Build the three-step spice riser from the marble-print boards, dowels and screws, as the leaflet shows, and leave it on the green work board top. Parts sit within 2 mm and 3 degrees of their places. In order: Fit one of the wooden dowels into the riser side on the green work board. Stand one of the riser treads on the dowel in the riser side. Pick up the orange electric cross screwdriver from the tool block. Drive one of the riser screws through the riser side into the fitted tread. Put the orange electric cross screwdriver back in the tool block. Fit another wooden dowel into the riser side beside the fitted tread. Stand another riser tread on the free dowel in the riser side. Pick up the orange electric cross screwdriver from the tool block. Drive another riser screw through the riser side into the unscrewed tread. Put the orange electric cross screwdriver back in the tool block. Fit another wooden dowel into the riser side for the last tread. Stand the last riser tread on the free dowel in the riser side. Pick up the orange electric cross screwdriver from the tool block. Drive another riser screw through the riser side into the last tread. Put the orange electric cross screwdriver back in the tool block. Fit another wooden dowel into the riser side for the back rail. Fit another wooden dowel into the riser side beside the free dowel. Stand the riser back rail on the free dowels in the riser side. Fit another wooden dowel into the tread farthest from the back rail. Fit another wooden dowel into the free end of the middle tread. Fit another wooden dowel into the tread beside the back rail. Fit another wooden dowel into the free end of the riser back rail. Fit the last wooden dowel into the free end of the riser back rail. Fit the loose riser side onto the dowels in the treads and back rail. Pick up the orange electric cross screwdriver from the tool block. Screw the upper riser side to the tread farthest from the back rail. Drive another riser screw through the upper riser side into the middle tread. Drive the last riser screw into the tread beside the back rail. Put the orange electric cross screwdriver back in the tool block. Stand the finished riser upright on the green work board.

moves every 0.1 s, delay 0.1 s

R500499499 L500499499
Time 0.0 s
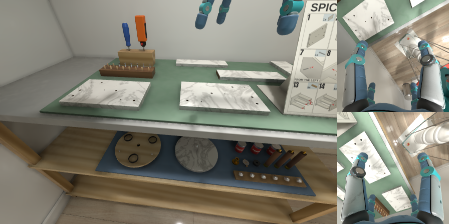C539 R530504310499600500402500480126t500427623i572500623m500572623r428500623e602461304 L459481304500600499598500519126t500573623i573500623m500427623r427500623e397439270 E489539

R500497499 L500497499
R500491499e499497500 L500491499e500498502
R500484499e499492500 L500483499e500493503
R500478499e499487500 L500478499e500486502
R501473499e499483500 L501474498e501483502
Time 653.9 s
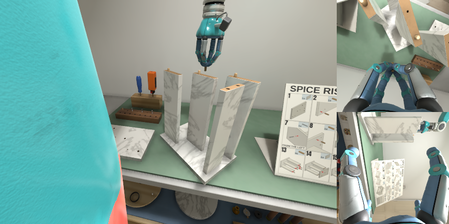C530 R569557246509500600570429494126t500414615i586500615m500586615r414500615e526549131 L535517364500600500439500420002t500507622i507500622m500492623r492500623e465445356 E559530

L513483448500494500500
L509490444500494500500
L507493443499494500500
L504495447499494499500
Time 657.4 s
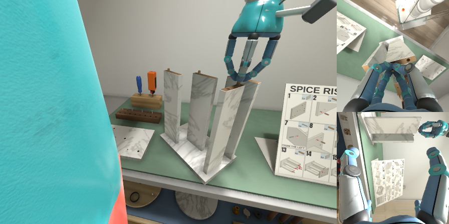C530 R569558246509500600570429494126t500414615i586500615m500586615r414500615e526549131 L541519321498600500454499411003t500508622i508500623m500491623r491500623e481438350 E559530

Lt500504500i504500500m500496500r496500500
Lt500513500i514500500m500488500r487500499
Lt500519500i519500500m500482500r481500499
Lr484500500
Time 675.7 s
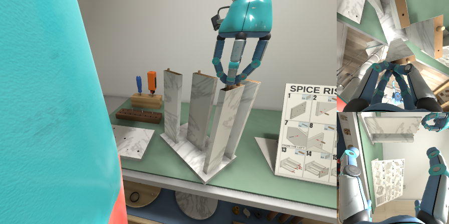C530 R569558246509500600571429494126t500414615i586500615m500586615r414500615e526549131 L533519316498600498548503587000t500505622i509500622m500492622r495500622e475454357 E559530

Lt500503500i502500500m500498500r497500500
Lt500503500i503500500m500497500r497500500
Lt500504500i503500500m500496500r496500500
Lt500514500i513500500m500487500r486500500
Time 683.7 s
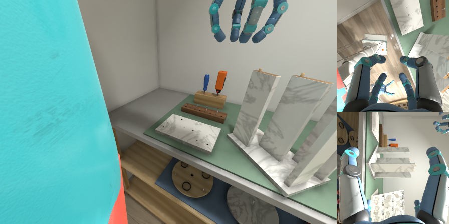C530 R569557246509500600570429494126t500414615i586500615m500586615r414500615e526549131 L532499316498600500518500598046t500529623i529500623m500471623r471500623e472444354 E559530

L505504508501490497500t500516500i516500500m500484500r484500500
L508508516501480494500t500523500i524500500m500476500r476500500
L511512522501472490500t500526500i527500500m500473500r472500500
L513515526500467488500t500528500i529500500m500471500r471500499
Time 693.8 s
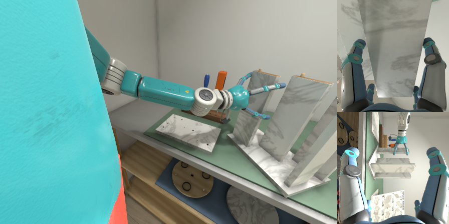C530 R569557246509500600570429494126t500414615i586500615m500586615r414500615e527549131 L578543351597500523484571569126t500582618i579500620m500422620r417500617e457524343 E559530

Lr505500504
hold
L499499501
L499499503r502500501
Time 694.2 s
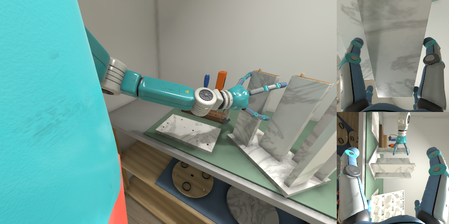C530 R569557246509500600570429494126t500414615i586500615m500586615r414500615e527549131 L578543351597500523484571569126t500580619i580500619m500420619r418500618e457524343 E559530

L498499503t500496502i497500502m500504502r506500503
Lr506500503
Lt500496503i496500503m500504503
L500498500i496500502m500503502r504500502
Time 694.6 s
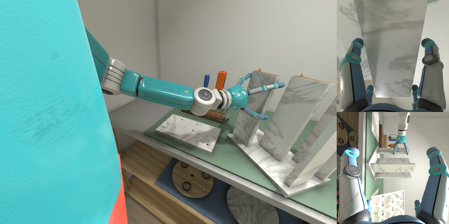C530 R569557246509500600570429494126t500414615i586500615m500586615r414500615e527549131 L578543352597500523484571569126t500578620i578500620m500422620r423500620e456524343 E559530

Lt500497502i495500503m500503502r503500502
Lt500497502i495500502m500505502r503500502
Lt500496501i496500501m500505501r503500501
Lt500496501i499500500m500505501r504500501
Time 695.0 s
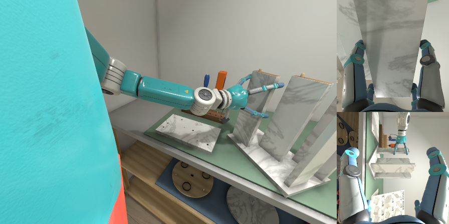C530 R569557246509500600570429494126t500414615i586500615m500586615r414500615e527549131 L578543352597500523484571569126t500574623i574500623m500425622r426500623e457524343 E559530

Lt500496500i501500500m500506500r505500500
Lm500506500r505500500
Lt500496500m500505500r499500500
Lt500496500i501500500m500500501r498500500
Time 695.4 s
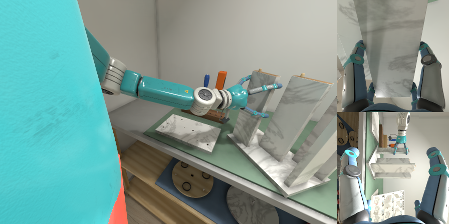C530 R569557246509500600570429494126t500414615i586500615m500586615r414500615e527549131 L578543352597500523484571569124t500569623i574500622m500432623r431500623e457524343 E559530

Lt500496500m500499501
Lt500501500i497500501m500504501r503500501
Lt500483503i468500506m500534502r532500504
Lt500462500i439500500m500561491r560500496
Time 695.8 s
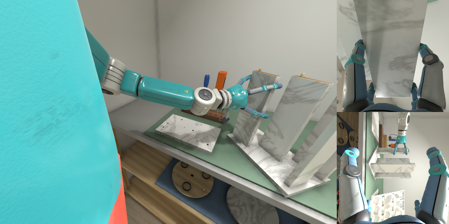C530 R569557246509500600570429494126t500414615i586500615m500586615r414500615e527549131 L578543352597500523484570569122t500566623i575500622m500431623r429500623e457524343 E559530

Lt500447494i423500486m500574477r577500481
hold
Lt500449493i429500486
Lt500450493
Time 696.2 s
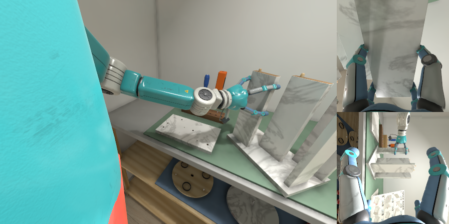C530 R569557246509500600570429494126t500414615i586500615m500586615r414500615e527549131 L578543352597500524483571569113t500563624i565500625m500437624r435500624e457524343 E559530

hold
hold
hold
L500495500
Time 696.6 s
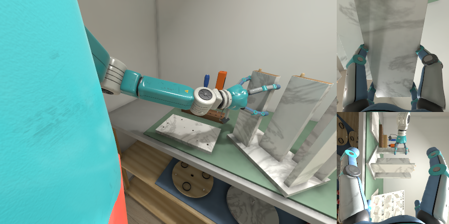C530 R569557246509500600570429494126t500414615i586500615m500586615r414500615e527549131 L578543352597500524483571569113t500563624i565500625m500437624r435500624e457524343 E559530

L500490500m499572476
L500481500m499572476
L499471500m499572476
L499463498502500497500m498572476
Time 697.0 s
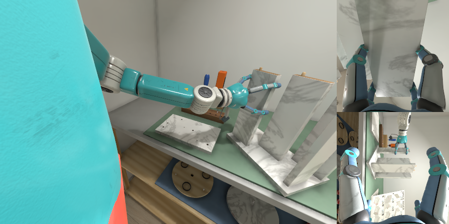C530 R569557246509500600571429494126t500414615i586500615m500586615r414500615e526548130 L578541352597501524482570569114t500564624i565500625m500437624r435500624e456522344 E559530

L499457496504500495500m498572476e500481512
L499452495508500494500m498572476
L498449494513499493500m498572476
L496449493516498492500m498573476r573501480
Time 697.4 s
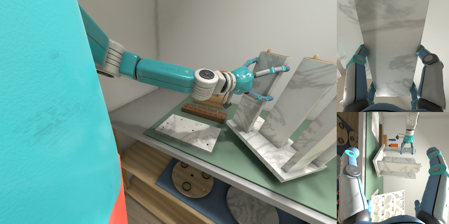C530 R569557246509500600571429494126t500414615i586500615m500586615r414500615e526548130 L577526351597498524483561577114t500564624i565500625m500437623r436500624e456512351 E559530

L495452492518498491500i430501487m498573476r573501480
L494455492519496492500i430501487m498573476r573501480e500491504
L494460493520494493500i430501487m498573476r573501480e502491504
L493465494521493494500i430501487m497573476r573501480e502493503
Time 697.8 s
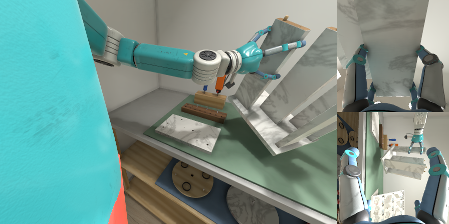C530 R569557246509500600571429494126t500414615i586500615m500586615r414500615e526549130 L575508349596485524483537591113t500563624i565500625m500437623r436500624e455505354 E559530

L492469494521493495500i430501487m497573476r573501480e502495502
L491473494521491495500i430501487m497573476r573501480e502497501
L491475494521490496500i430501487m497573476r573501480e503497501
L490478495522489497500i430501487m497573476r573501480e503497501
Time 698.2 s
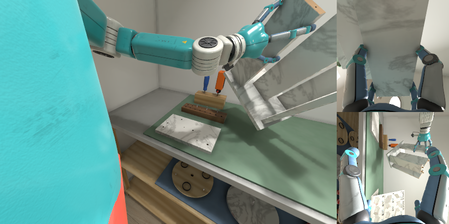C530 R569557246509500600571429494126t500414615i586500615m500586615r414500615e527548130 L572497347593475528473506596113t500563624i566500624m500437623r436500624e455499356 E559530

L490482495522489497500i430501487m497573476r573501480e502498501
L490485496522488498500i430501487m497573476r573501480
L490488496523487500500i430501487m497573476r572501480
L489494496524486501500i430501487m497573476r573501480
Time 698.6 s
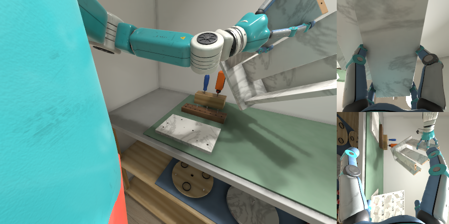C530 R569557246509500600571429494126t500414615i586500615m500586615r414500615e526549130 L568491345588467534458477588113t500563624i566500624m500437623r436500624e456497357 E559530

L489497496524486502500i430501487m497573476r573501480
L489501497523485505500t500450493i430501488m497573476r573501480
L489505497523485507500i430501488m497573476r573501480e503501500
L489510497524485509500i430501488m497573476r573501480
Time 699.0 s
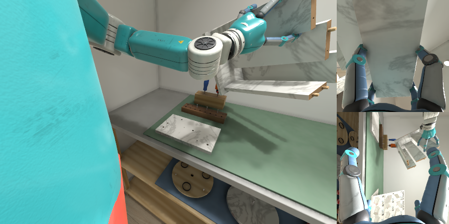C530 R569558246509500600571429494126t500414615i586500615m500586615r414500615e526548130 L564492345584465542445450567113t500563624i566500624m500437623r436500624e457498357 E559530

L490512498524485510500i430501488m497573476r573501480
L490516498522485511500i430501488m497573476r573501480
L489519498521486513500i430501488m497573476r573501480
L489522499521486514500i430501488m497573476r573501480
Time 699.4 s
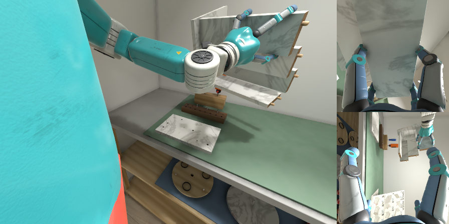C530 R569557246509500600571429494126t500414615i586500615m500586615r414500615e527548130 L559499345579467551445427539112t500562624i566500624m500437623r436500624e458500356 E559530

L490523499521487515500i430501488m496573475r573501480e503505498
L490525499520487517500i430501488m496573475r573501480
L490525500520488518500i430501488m496573475r573501480
L489528500520488519500i430501488m496573475r573501480
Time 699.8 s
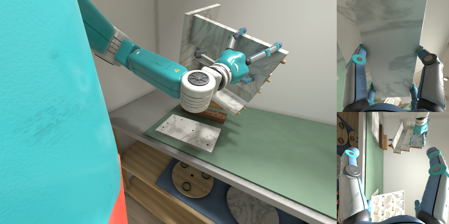C530 R569558246509500600570429494126t500414615i586500615m500586615r414500615e526549130 L555512345575474561458410513112t500562624i566500624m500437623r435500624e459505354 E559530

L488529500519489520500i430501488m496573475r573501480
L488529500519489521500i430501488m496573475r573501480
L488529499519490522500i431501488m496573475r573501480e504507497
L488530499518490522500i431501488m496573475e505506497
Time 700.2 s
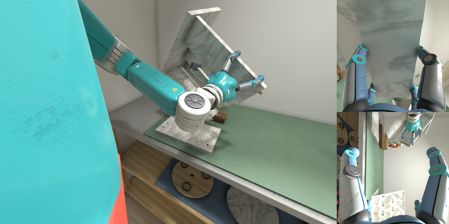C530 R569558246509500600571429494126t500414615i586500615m500586615r414500615e526549130 L550527346570482569483402492112t500562624i566500624m500437623r435500624e460511351 E559530

L488531500518490523500i431501488m496573475
L487532500518490524500i431501488m496573475
L486533500518491524500m496573475
L486534500517491524500m496573475
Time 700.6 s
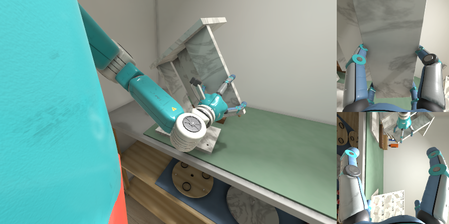C530 R569558246509500600570429494126t500414615i586500615m500586615r414500615e526549130 L545543347564490576514404475112t500562624i566500624m500437623r435500624e461516348 E559530

L486535500517491525500i431501489m496573475
L487532500516492524500m496573475e507511492
L488529500515493522500i432501489m496573475e508509493
L491520500512495517500i432501489m496573475
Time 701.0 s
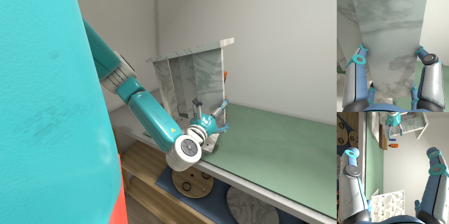C530 R569558246509500600571429494126t500414615i586500615m500586615r414500615e527549130 L539559347556495582545418465112t500562624i566500624m500437623r435500624e463523343 E559530

L494511499509497513500i432501489m496574475
L497503499i432501489m496574475
L498498499i432501489m496574475
Li433501489m496574475
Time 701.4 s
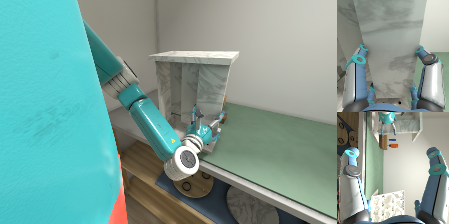C530 R569557246509500600570429494126t500414615i586500615m500586615r414500615e527548130 L536567347553497585558428461112t500562624i566500624m500437623r435500624e464525341 E559530

Lm496574475
Lm496574475
Li433501490m495574475
Li433501490m495574475
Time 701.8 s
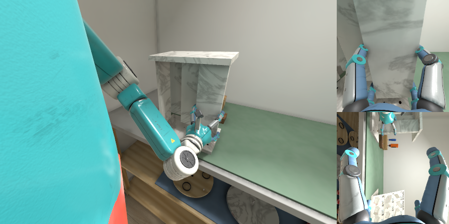C530 R569557246509500600570429494126t500414615i586500615m500586615r414500615e527548130 L536567347553498585558428462112t500562624i566500624m500437623r435500624e464525341 E559530

Li433501490m495574475
Li433501490m495574475
L500497499i434501490m495574475
L500499500505500504500i434501490m495574475
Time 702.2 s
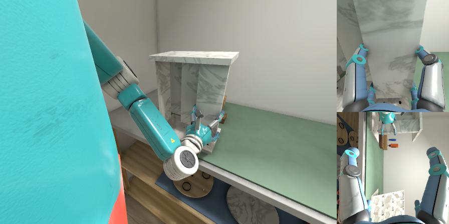C530 R569557246509500600571429494126t500414615i586500615m500586615r414500615e527548130 L536567347553498585558428462112t500562624i566500624m500437623r435500624e464525341 E559530

L499502500505500505500i434501490m495574475
L499504500m495574475
L499505499505501505500m495574475
L499505499m495574475
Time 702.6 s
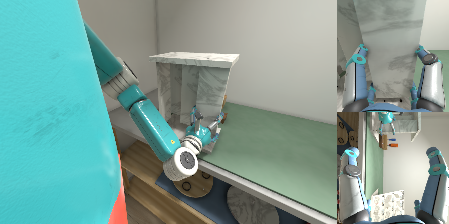C530 R569557246509500600571429494126t500414615i586500615m500586615r414500615e527548130 L536569348553498585559429461112t500562624i566500624m500437623r435500624e464526340 E559530

L499504499i434501491m495574475
L499503499505500505500i435501491m495574475r573501481
L500501499i435501491m495574475r573501481
L500500499i435501491m495574474r573501481
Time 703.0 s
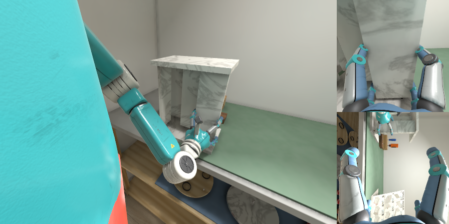C530 R569557246509500600571429494126t500414615i586500615m500586615r414500615e527548130 L536573348554499584561431461112t500562624i566500624m500437623r435500624e465527339 E559530

L499499500506500505500i435501491m495574474r573501481
Li435501491m495574474r573501481
Li435501491m495574474r573501481
Li435501491m495574474r573501481
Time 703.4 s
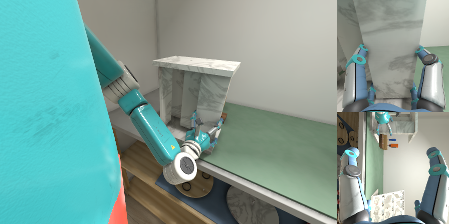C530 R569557246509500600570429494126t500414615i586500615m500586615r414500615e527548130 L536574348554500584562432460112t500562624i566500624m500437623r435500624e465528339 E559530

Li436501491m495574474r573501481
Li436501491m495574474r573501481
Li436501492m495574474r573501481
L499499500503500503500i436501492m495574474r573501481
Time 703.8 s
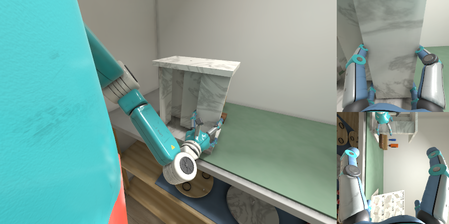C530 R569557246509500600571429494126t500414615i586500615m500586615r414500615e527548130 L536574348554499584562432460112t500562624i566500624m500437623r435500624e465528339 E559530

L499500499501500501500i436501492m494574474r573501481
L499502499499500500500i436501492m494574474r573501481
L500503499498500498500i437501492m494575474r573501480
L500504499496500497500i437501492m494575474r573501480
